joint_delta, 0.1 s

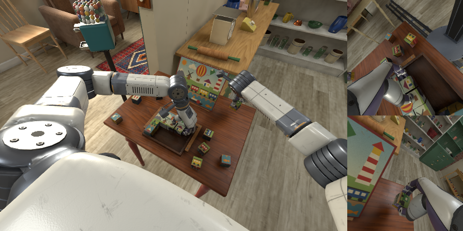R joints 68 3 -81 63 30 -79 80, 674 28 87, 1 0 -100, 96 -29 1, 33, tips 15 23 124, 24 71 126, 6 72 125, -10 40 59, -21 40 53. L joints 57 53 -78 111 76 -71 -35, 428 202 50, 0 36 -93, 0 93 36, 48, tips 15 -15 125, 24 -78 126, 7 -78 125, -9 -40 66, -22 -39 59. Torso joints 687. Camera 112 39 629, 50 31 -81, 53 -85 0

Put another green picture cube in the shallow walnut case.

R493535491621514522429485t501513497i499492498m500493498r500500500l500501499 L500509503503505500493501t500500500i500500500m500501500r500500500l500500500
